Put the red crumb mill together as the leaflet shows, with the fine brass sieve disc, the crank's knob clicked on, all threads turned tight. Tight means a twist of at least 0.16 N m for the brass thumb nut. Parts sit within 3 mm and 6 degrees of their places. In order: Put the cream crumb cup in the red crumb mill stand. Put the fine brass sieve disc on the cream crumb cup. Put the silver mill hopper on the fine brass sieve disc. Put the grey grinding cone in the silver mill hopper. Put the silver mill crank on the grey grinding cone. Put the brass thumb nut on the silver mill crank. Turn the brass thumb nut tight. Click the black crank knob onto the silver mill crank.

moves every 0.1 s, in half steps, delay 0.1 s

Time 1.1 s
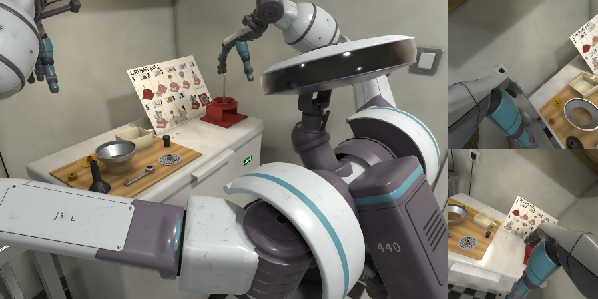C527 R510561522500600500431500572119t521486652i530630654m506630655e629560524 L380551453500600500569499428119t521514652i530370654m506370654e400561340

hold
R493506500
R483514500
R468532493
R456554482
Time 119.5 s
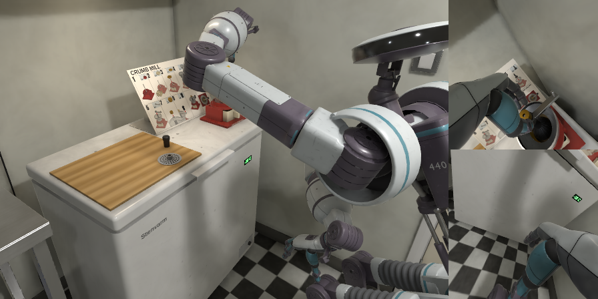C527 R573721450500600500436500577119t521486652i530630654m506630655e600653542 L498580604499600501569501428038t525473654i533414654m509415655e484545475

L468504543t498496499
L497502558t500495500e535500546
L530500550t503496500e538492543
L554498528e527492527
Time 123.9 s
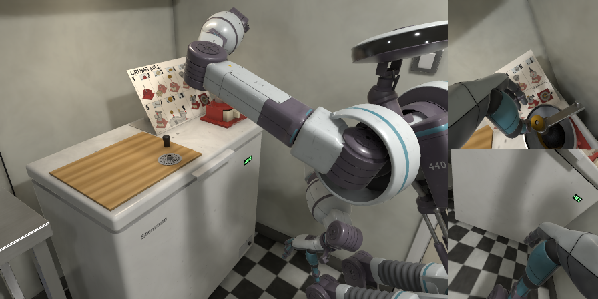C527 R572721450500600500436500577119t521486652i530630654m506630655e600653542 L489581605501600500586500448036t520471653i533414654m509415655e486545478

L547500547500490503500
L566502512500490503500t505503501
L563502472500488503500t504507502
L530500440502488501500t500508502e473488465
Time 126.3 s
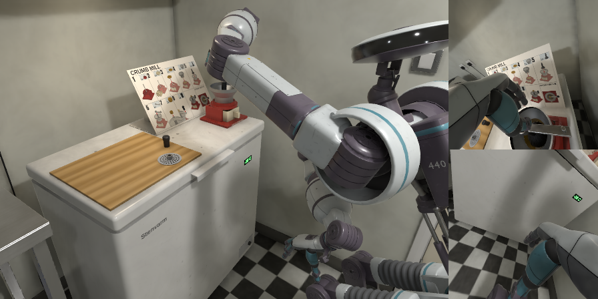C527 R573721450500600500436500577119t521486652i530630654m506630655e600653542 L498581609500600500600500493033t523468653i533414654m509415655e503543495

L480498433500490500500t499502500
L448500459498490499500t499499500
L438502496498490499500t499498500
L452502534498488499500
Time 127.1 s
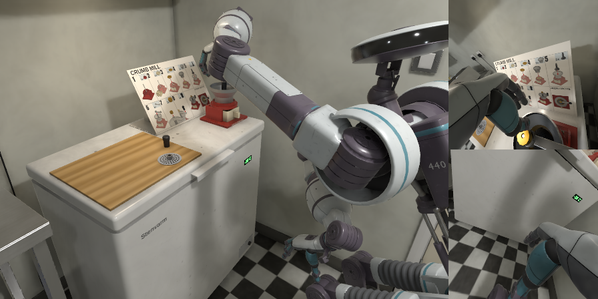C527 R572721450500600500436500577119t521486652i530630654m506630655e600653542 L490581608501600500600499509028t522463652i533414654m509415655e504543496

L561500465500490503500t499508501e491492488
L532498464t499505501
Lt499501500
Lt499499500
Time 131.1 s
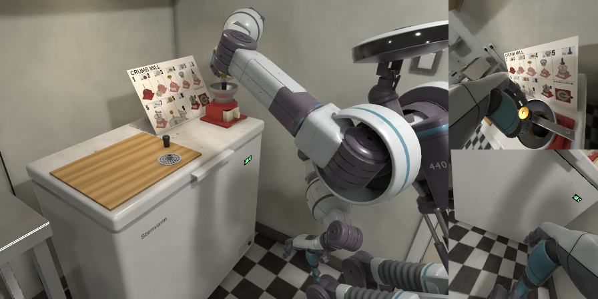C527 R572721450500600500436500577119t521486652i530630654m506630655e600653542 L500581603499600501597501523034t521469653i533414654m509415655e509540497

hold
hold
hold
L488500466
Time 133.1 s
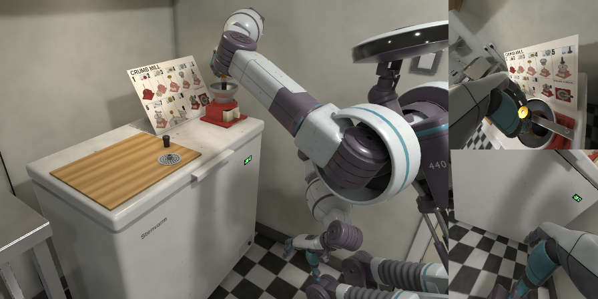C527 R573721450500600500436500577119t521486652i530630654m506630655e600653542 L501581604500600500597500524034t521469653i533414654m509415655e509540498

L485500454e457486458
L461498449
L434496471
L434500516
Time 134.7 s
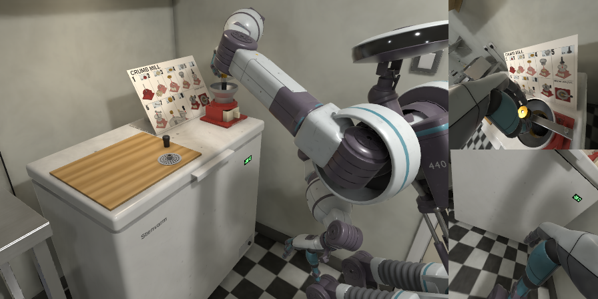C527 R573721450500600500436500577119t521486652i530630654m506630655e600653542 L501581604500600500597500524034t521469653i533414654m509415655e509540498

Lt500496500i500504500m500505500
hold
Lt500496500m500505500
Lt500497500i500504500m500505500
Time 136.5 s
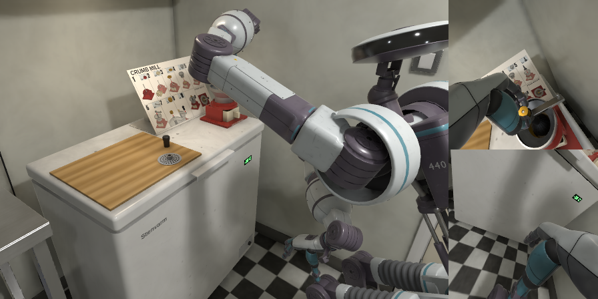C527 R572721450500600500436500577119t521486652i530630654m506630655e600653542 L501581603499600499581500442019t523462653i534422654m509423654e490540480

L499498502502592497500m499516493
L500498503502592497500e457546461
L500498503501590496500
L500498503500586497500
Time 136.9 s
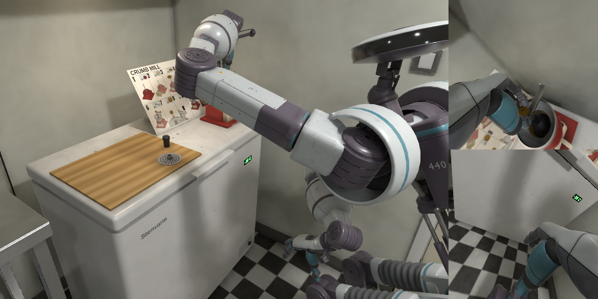C527 R572721450500600500436500577119t521486652i530630654m506630655e600653542 L500581603498600500527500404019t523462653i534422654m508424654e480549470

L500498503501572498500
L502498501502556497500e499530514
L503498502500532497500
L503498502500512497500
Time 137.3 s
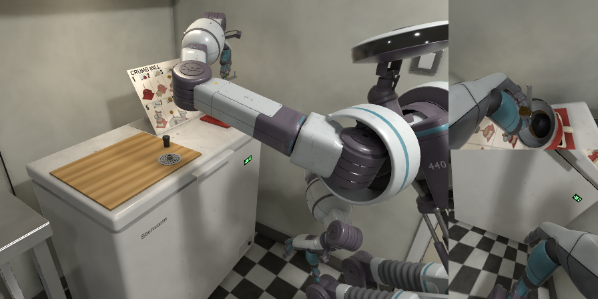C527 R572721450500600500436500577119t521486652i530630654m506630655e600653542 L500581604499600501479501402019t523462653i534422654m508424654e477558471

hold
Lt500470489m500514494
Lt500474491i498511497m500512495
L503496502t500489497i499505499m500505498
Lt501500500i500499500m499500500
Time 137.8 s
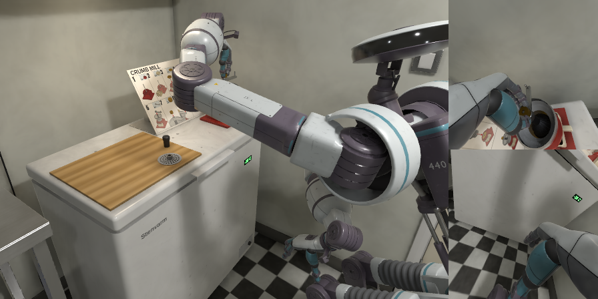C527 R572721450500600500436500577119t521486652i530630654m506630655e600653542 L500581604500600501477501403019t523462653i534422654m508424654e477558471

L503496502t500501500m500499500
hold
L504498501498484499500i500499500m500499500
L503502502498464499500t500500499i500497500m500498499
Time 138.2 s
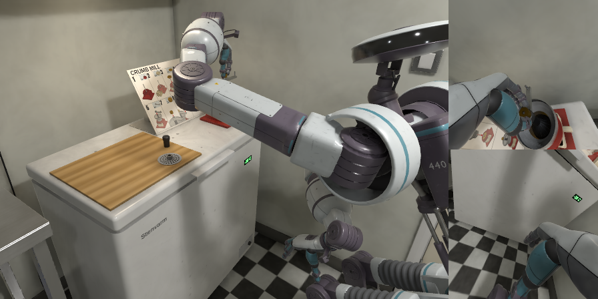C527 R573721450500600500436500577119t521486652i530630654m506630655e600653542 L501581604500600501477501403024t523466653i534421654m508422655e478558472

L503502502500444500500t500504499i500493500m500492499
L503500500500428500500t500504500m501492500e507452488
L503498500500426500500t499504500i500497500
L502498501500438503500t499501500m501499500
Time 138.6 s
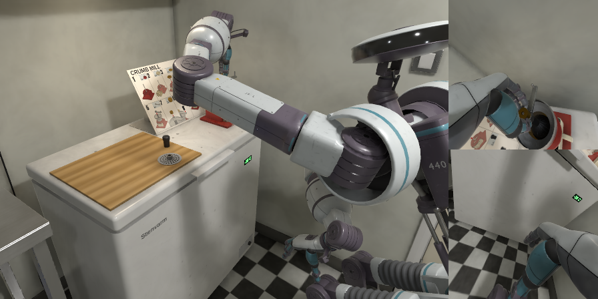C527 R572721450500600500436500577119t521486652i530630654m506630655e600653542 L501581604501600500514500401033t523469653i534415654m508416654e478552470

L499502502500458503500
L497502500500480500500
L498500499500494500500
hold
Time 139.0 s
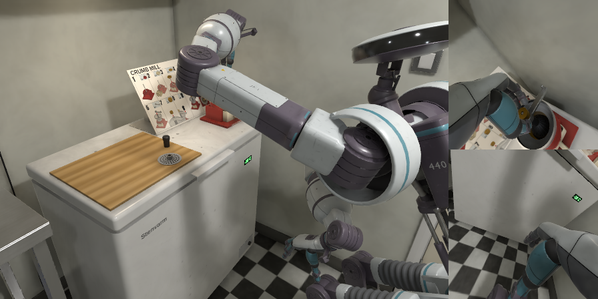C527 R573721450500600500436500577119t521486652i530630654m506630655e600653542 L501581604500600500544500410035t522470653i534415654m509414654e481547471

hold
hold
hold
L500502503
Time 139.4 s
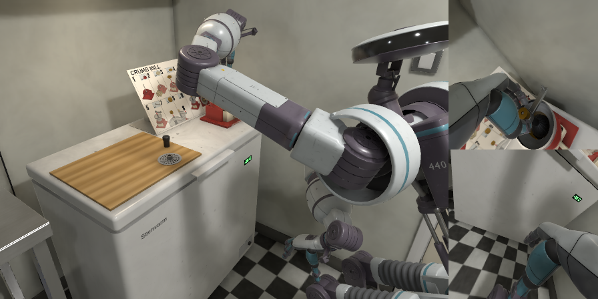C527 R573721450500600500436500577119t521486652i530630654m506630655e600653542 L501581604500600500545500410035t522470653i534415654m509414654e481547471

hold
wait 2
Lm500501500
Lt500496500i500503500m500504500
Lt500496501
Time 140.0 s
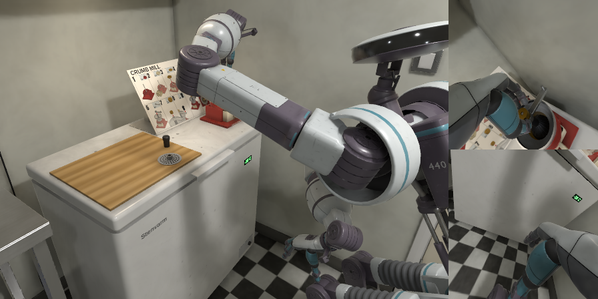C527 R573721450500600500436500577119t521486652i530630654m506630655e600653542 L501581604500600500545500410035t522470653i534415654m509415654e481547471

Li500503500m500504500
Lt500497500i500503500m500504500
Lt500495500i500503501m500504501
Lt499500500i500503501m500504501
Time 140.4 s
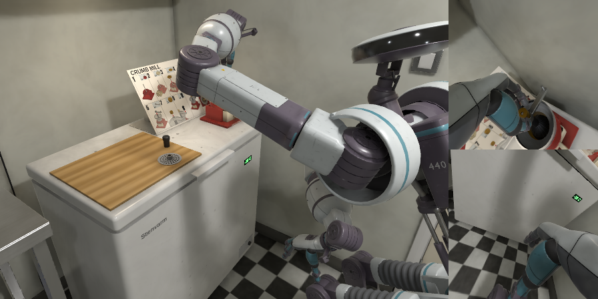C527 R573721450500600500436500577119t521486652i530630654m506630655e600653542 L501581604500600500545500410027t522467654i534419654m509420654e481547471

Li500504500m500499500
Li500506500m500499499
Li500506500
Li500506500
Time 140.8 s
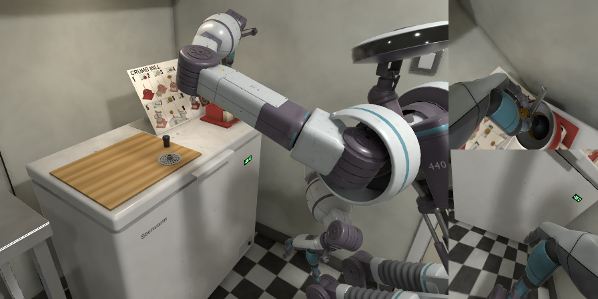C527 R573721450500600500436500577119t521486652i530630654m506630655e600653542 L501581604500600500545500410025t521467654i534424655m509420655e481547471

hold
Lt501489497i499505498m500505498
Lt501482495i498507497m500507497
L501500498500502500500t501483496
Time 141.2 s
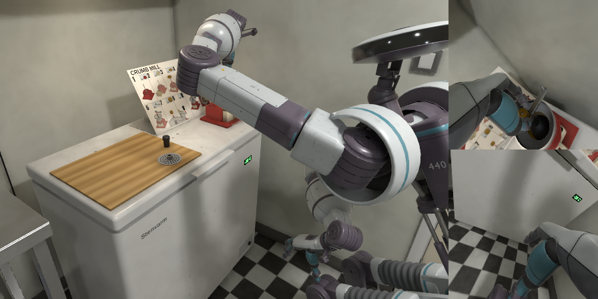C527 R573721450500600500436500577119t521486652i530630654m506630655e600653542 L501581605500600500545500410020t522465653i534428655m509421654e481547471

L498500499500518500500t501482495i498508497m499507497
L497500498500536500500t502479494i498510496m499509497e487514488
L496500495500544500500t502476492i498512495m499511496
L495500496500546500500t502473491i498513495m499512495
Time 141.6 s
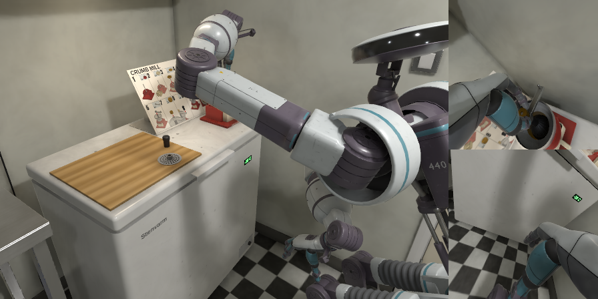C527 R573721450500600500436500577119t521486652i530630654m506630655e600653542 L501581604500600500529500404019t522464653i533427654m509422654e480549470

L495500496500546500500t502471490i497515494m499514494
L494500498500546500500t501470489i497516494
L496500499498546499500
L496498499498546499500e503520512
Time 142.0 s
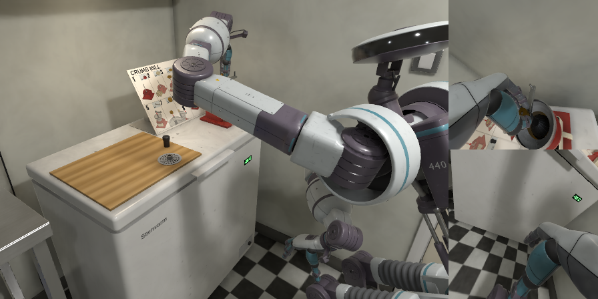C527 R573721450500600500436500577119t521486652i530630654m506630655e600653542 L501581604499600500495500400018t524463653i533427655m508423653e477555470

L496500499501546498500
L494500501500546500500
L494498501500548500500t495472490
L496500502498548499500
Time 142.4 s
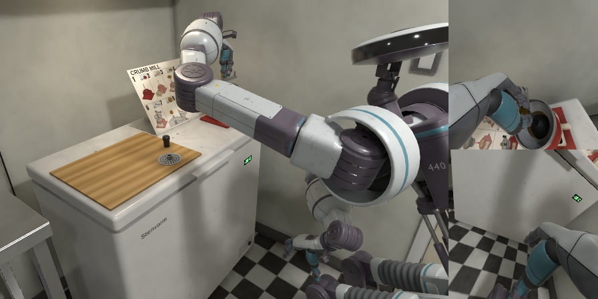C527 R572721450500600500436500577119t521486652i530630654m506630655e600654542 L501581604500600501463500407016t528462652i534428654m507423653e478560473

L496500502498546499500e524510535
L498500503500546500500t492472490
L498500503499548502500
L498500503499546502500t490472489m501512495
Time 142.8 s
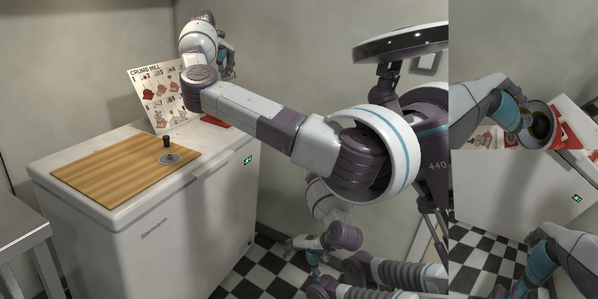C527 R573721450500600500436500577119t521486652i530630654m506630655e600653542 L501581603500600501435501424016t529462653i534428655m507423653e482563479

L496500505500528500500
Lt489472489
hold
L494500505499502502500t487472489i498513495
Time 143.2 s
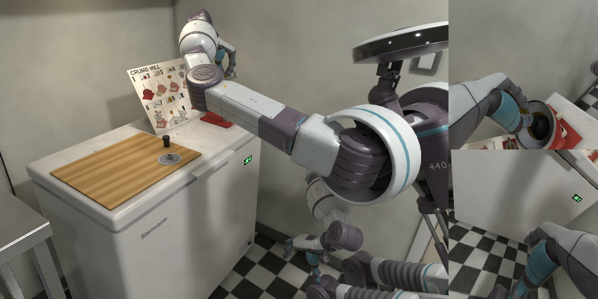C527 R573721450500600500436500577119t521486652i530630654m506630655e600653542 L502581603501600501423501436014t529461653i533430654m508423653e486564485

hold
hold
Lt491479493i498509497m500509497
L495498506t496493498i499503499m500503499
Lt500501500i499500500m500500499
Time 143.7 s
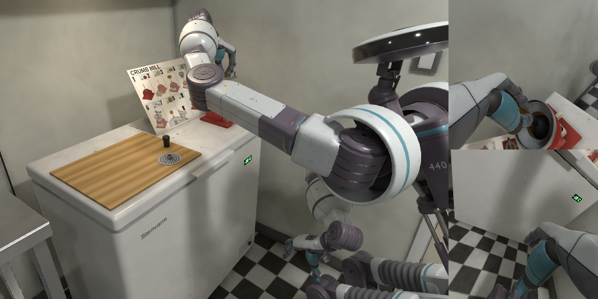C527 R573721450500600500436500577119t521486652i530630654m506630655e600653542 L501581603500600500423500436014t529461653i534430654m508423654e487563485

L495498506500498500500i499500500m500500499
L494500505500482500500t499500500i500500499m500499500
L494504505500460500500t498500499i500500499m500499500e472494467
L493504502500438500500t498501499i500499499m500497500e461488446
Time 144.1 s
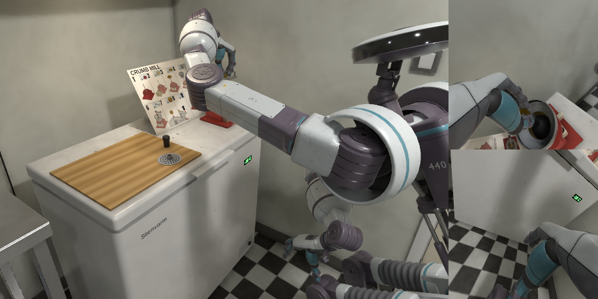C527 R573721450500600500436500577119t521486652i530630654m506630655e600653542 L501581604500600500429500430020t530465653i535427655m508422653e486563485

Re500500500 L497502500500422500500t495505500i500493500m500493501
L498502499503428500500t493507500i500488499m500493501e465476447
L500504500503442500500t493505500i499488499m501495501
L500498500503466500500t496501500i499494500m501499500
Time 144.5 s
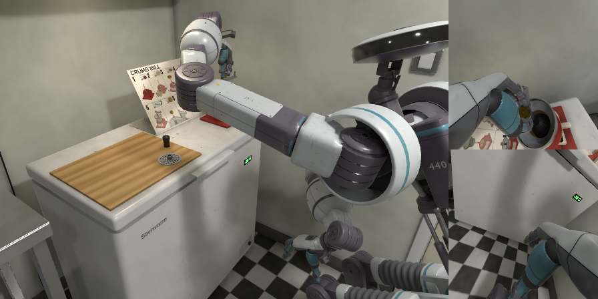C527 R573721450500600500436500577119t521486652i530630654m506630654e600653542 L500582604500600500471500404034t524471653i535417654m508415654e479560474

Li499500501
Lt500498500
L499500502500500500500
L500500500t499500500
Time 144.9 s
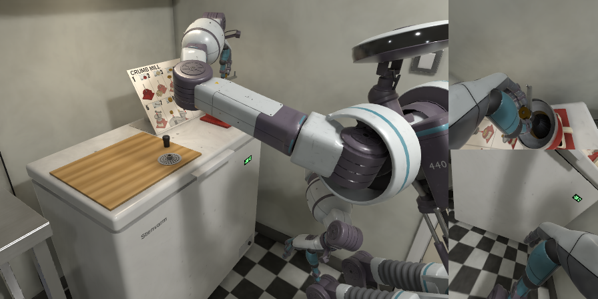C527 R573721450500600500436500577119t521486652i530630654m506630655e600653542 L500581604500600500481500402035t522470653i534414655m509415654e478557471

Lt499497500i500504500m500504500
Li500505500
Lt500496500i500505500m500504500
Lt500497500i500505500m500504500
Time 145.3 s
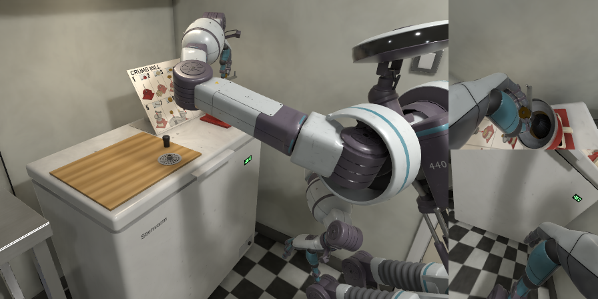C527 R573721450500600500436500577119t521486652i530630654m506630655e600653542 L500581604500600500481500402029t521467653i534418655m509418654e478557471

Lt500497500i500505500m500504500
Lt500502500i500505500m500504500
Li500500499m500504500
Lt501491498i499505498m500503498
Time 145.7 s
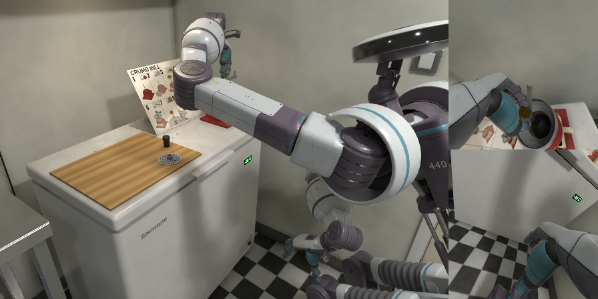C527 R573721450500600500436500577119t521486652i530630654m506630655e600653542 L500581604500600500481500402025t521467653i534423655m509422654e478557471

Lt502478494i498510496m499508496
L500500500t503473492i498513496m499510495
L500500500500510500500t502479494i498511497m499509496
L500498500500524500500t503477493i498512496m500510496e506504509
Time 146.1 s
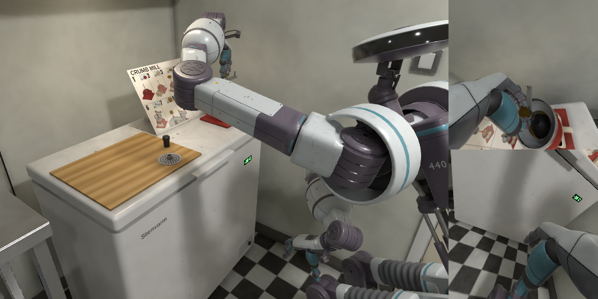C527 R573721450500600500436500577119t521486652i530630654m506630655e600653542 L500582604500600500480500402020t521464652i534424654m509424653e478558471

L501500498500532500500t502480495i498511497m500509497
L501500498500534500500m500508497
L501500498500534500500t500479493i498512496m500509496
L503500500500534500500t499476492i498514495m499510496
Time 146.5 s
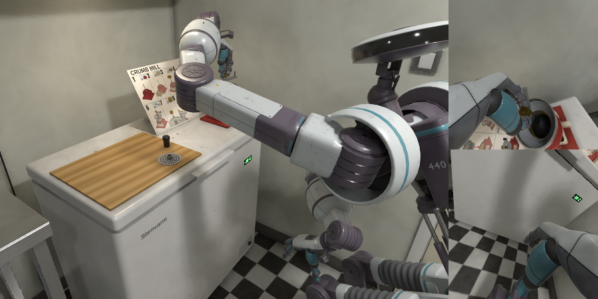C527 R572721450500600500436500577119t521486652i530630654m506630655e600653542 L500581604500600501459501409019t524463653i534423655m509424653e479560474

L503500500498534499500t498473490i498517494m499511495
L503500500498534499500t498472490m500511495
L503500500500534500500t497472490i497517494
L503500500499534502500t495473490e525496531
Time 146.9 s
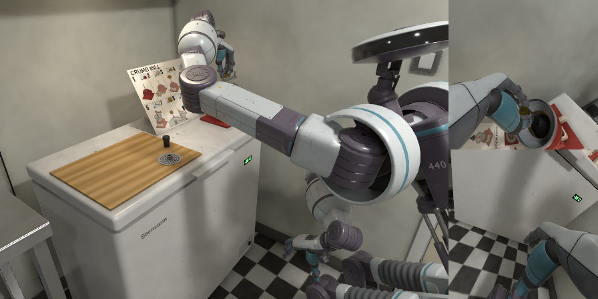C527 R572721450500600500436500577119t521486652i530630654m506630655e600653542 L500581604501600501438501422017t527462653i535424654m508425653e482563479

L503500500499534502500
L503500500499534502500
L503500500498534499500t493473490
L503500500498534499500
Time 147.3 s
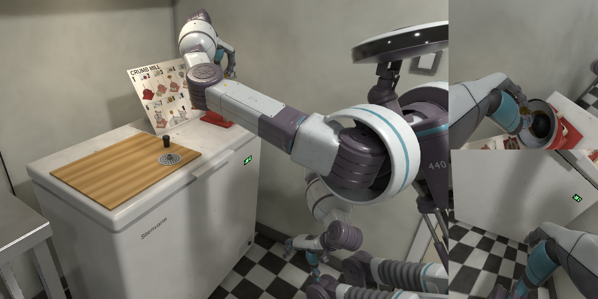C527 R572721450500600500436500577119t521486652i530630654m506630655e600653542 L500581604500600501421501438017t529462653i534424654m508425653e487563485

L503500500499526502500t490473490i498515495
L499500502
Lt489472489i498513495
hold
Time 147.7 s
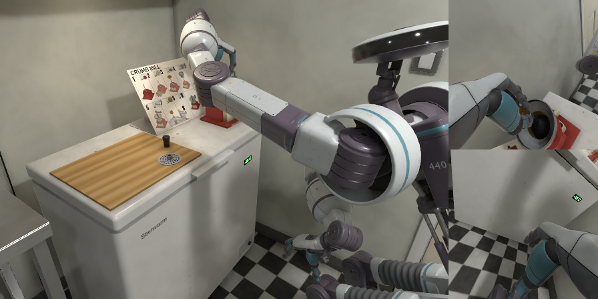C527 R573721450500600500436500577119t521486652i530630654m506630655e600653542 L501581603500600500413500450017t528462653i534427654m509424653e492562491

L499500502500500500500t492476492i498510497m500510496
L498500503t495490498i499504499m500505499
L498498503t501500500i500499500m500501500
Lt500501500m500500499
L498498503m500499499
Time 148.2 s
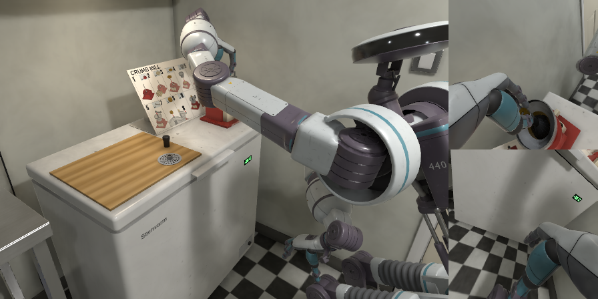C527 R573721450500600500436500577119t521486652i530630654m506630655e600653542 L501581604501600500413501450019t529464653i534425654m509423654e492562491

L497500500500484500500t498500500i500499500m500499500
L497502500500464500500t498501499i500498500m500497500e463502460
Re500500500 L496502499500440500500t497504499i500492500m500494500
L498500499500422500500t494506500i500490500m500494501e440492423
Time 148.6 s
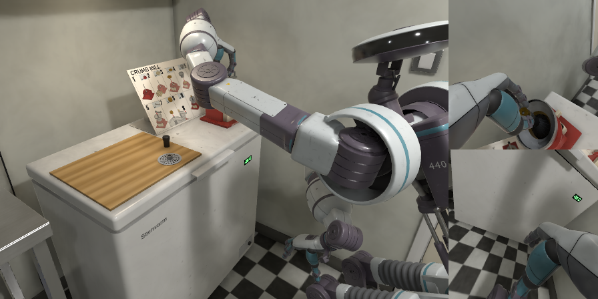C527 R573721450500600500436500577119t521486652i530630654m506630655e600653542 L501581604500600500420500440023t529466653i534423654m509422653e489563487

Re500506500 L498504499501424498500t494504500i500491500m500495501
L500496500503440500500t496501501i500497501
L503492500504464501500
L501502498503484500500t499499500
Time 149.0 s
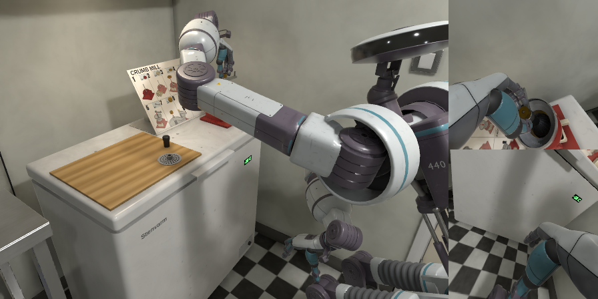C527 R572721450500600500436500577119t521486652i530630654m506630654e600653542 L500581604500600499459499409036t523471653i534413654m509415654e480558475

hold
L497502500
Lt499501500m500499500
Lt500503500i500498499m500497500
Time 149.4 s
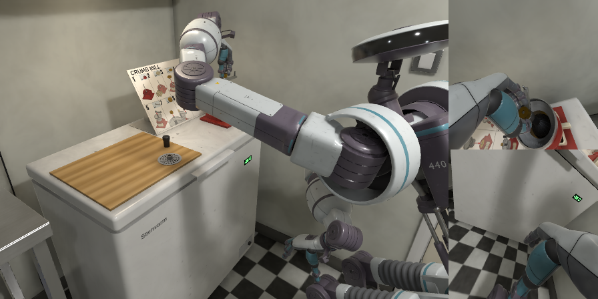C527 R572721450500600500436500577119t521486652i530630654m506630655e600653542 L500581604500600500466500406035t522470653i534414655m509415654e478558473

L500498500
L499498502i500498500
hold
L500496500
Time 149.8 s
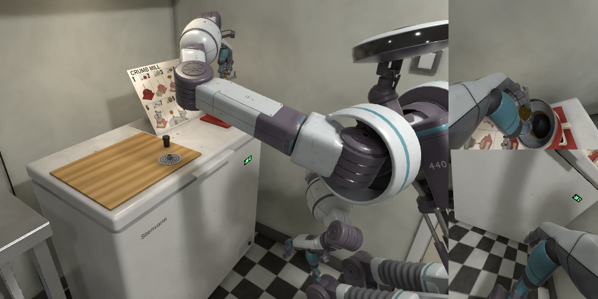C527 R573721450500600500436500577119t521486652i530630654m506630655e600653542 L500581604500600501466501406040t522472653i534412654m509412654e478558473

hold
L500488500
L500480500
L496462495
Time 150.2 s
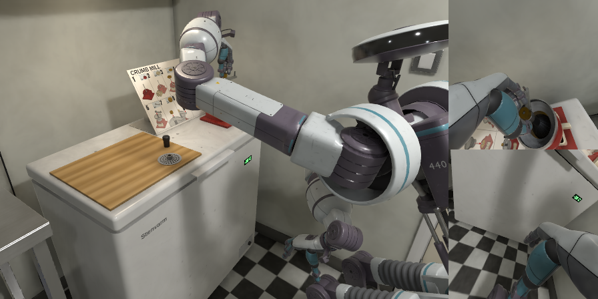C527 R573721450500600500436500577119t521486652i530630654m506630655e600653542 L500580604500600500466501406040t522473653i534412655m509412654e479558473

L492446487
L475452464500498500500
L452474434e466494442
L434504414500496500500e450510420
